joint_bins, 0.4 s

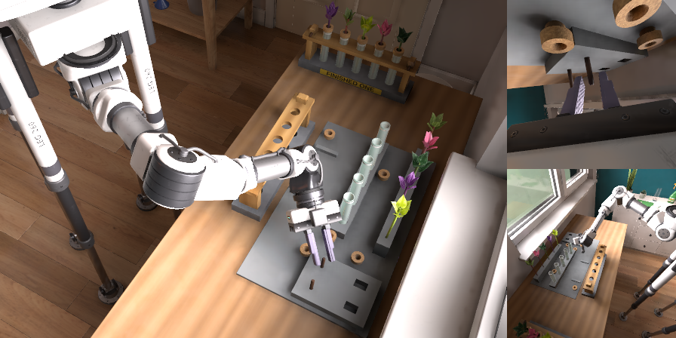R joints 9 103 -120 110 46 -90 -49, 765 220 846, 77 -28 -58, 35 94 0, 24. Torso joints 622. Base. Camera 1083 -234 1880, -47 37 -80, 60 80 1

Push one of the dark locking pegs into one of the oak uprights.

128 128 128 128 128 128 128 0 128 128 128 128
